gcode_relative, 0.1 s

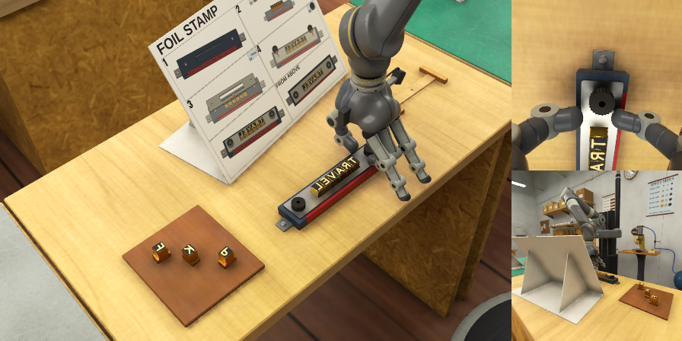R 470 294 29, 0 0 -100, -100 -7 0, 29, tips 0 -26 158, 30 122 160, 0 26 160, -30 124 157. Camera -109 920 882, 58 -38 -72, -61 -79 -7

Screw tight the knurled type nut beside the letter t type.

G91 G1 X-5.1 Y-6.5 Z0.0 A0.0 B0.0 C0.0 S25.7
